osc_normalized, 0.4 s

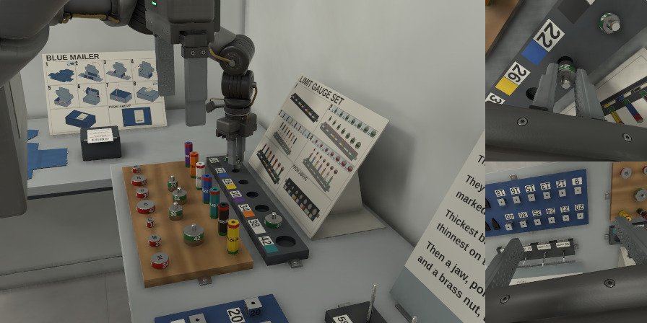R 312 -154 386, 0 0 -100, 0 100 0, 110. L 613 376 41, 0 0 -100, 91 42 0, 21. Base. Camera 172 -652 540, 37 83 -41, 92 -40 3

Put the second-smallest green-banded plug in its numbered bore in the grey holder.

[0.000, 0.000, 0.000, 0.000, 0.000, 0.000, -1.00, -0.003, -0.003, -0.014, 0.000, 0.000, 0.000, 1.00, 0.000, 0.000, 0.000]
